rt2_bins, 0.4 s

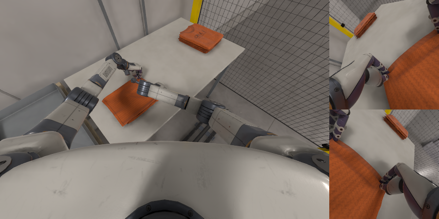R 550 47 844, 3 -1 -100, 82 -57 3, 0, tips 15 39 125, 21 51 126, 5 51 125, -13 47 122, -28 49 109. L 703 193 845, 2 -2 -100, -61 79 -3, 0, tips 16 -38 124, 22 -51 126, 8 -50 126, -13 -47 121, -28 -49 110. Base. Head 0 63. Camera 111 0 1469, 45 0 -89, 0 -100 0

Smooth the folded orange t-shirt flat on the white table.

0 128 128 138 126 126 128 255 128 128 128 128 128 128 128 128 128 128 128 128 128 128 128 127 129 139 126 127 128 255 128 128 128 128 128 128 128 128 128 128 128 128 128 128 128 128 128 128 128 128
